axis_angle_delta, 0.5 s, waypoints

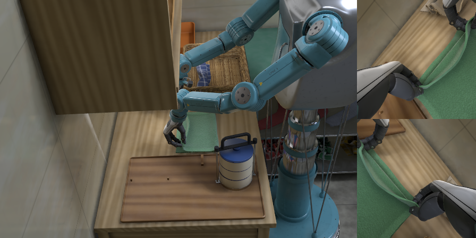R 504 -114 38, -42 -6 -91, 90 12 -42, 2, tips 17 41 123, 22 58 124, 5 57 124. L 503 102 38, -42 6 -91, -90 13 42, 0, tips 16 -41 124, 20 -58 125, 4 -55 124. Base. Camera 405 1413 1221, 6 -78 -63, -100 -2 -7

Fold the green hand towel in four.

right position: 0.1 0.0 -1.0; rotation: -0.58 0.79 0.21 0.1; gripper: 0.0; thumb: 0.1 1.8 -0.8; index: -0.1 -1.3 -0.5; middle: -0.1 -0.5 -0.3
left position: 0.0 -0.1 -1.0; rotation: 0.83 0.55 0.10 0.2; gripper: 0.0; thumb: 0.0 -0.3 -0.2; index: 0.1 0.5 -0.1; middle: 0.0 -0.1 0.0
base: 0.0 0.0 0.0
